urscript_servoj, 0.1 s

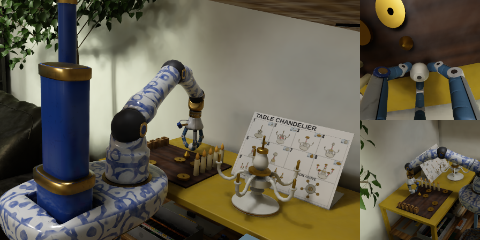R joints -17 58 1 62 -1 60 -29, 637 179 54, 0 0 -100, 68 73 0, 36, tips 0 -27 146, 22 13 146, -22 13 146. Torso joints 508. Base. Camera -631 -772 582, 75 62 -25, 65 -76 7
servoj([-0.2891, 1.0089, 0.0246, 1.0869, -0.0248, 1.0423, -0.5034])
rq_move(190)
set_thumb([0.000, -0.027, 0.146])
set_index([0.022, 0.013, 0.146])
set_middle([-0.022, 0.013, 0.146])
set_torso([0.508])
set_base([0.000, 0.000, 0.0000])

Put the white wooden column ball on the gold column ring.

servoj([-0.2623, 0.9017, 0.0248, 1.1571, -0.0220, 1.0797, -0.5737])
rq_move(216)
set_thumb([0.000, -0.017, 0.143])
set_index([0.009, 0.005, 0.140])
set_middle([-0.010, 0.006, 0.140])
